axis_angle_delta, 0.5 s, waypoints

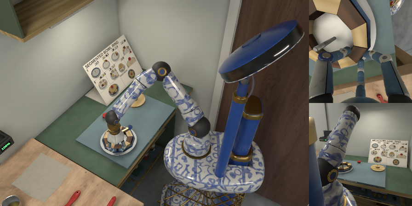R 485 48 57, 0 -2 -100, -20 98 -2, 28, tips 0 -35 147, 13 9 146, -13 9 146. Base. Camera 161 1000 1380, 9 -70 -70, -99 -12 -1

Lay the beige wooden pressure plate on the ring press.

position: 0.0 0.0 -0.1; rotation: 0.89 0.41 0.18 0.1; gripper: 4.0; thumb: 0.0 -0.7 -0.1; index: 0.6 0.2 0.0; middle: -0.4 0.2 0.0
base: 0.0 0.0 0.0
